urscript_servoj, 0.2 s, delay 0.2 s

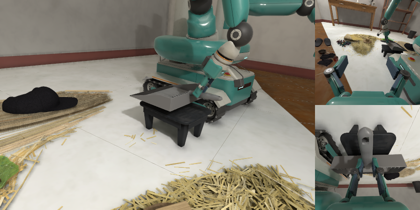R joints 39 45 110 131 -46 3, 277 -436 213, -45 -3 -89, 7 -100 -1, 21. L joints 23 71 68 57 87 43, 556 124 347, -2 -100 -7, -99 1 10, 96. Torso joints 23. Camera 662 -1048 433, -65 67 -37, 70 71 6
servoj([0.6796, 0.7856, 1.9265, 2.2932, -0.8017, 0.0542]) # right
rq_move(199) # right
servoj([0.3965, 1.2326, 1.1855, 0.9885, 1.5121, 0.7590]) # left
rq_move(0) # left
set_torso([0.023])

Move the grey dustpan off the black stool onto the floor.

servoj([0.6850, 0.7910, 1.9057, 2.2811, -0.8266, 0.0182]) # right
rq_move(254) # right
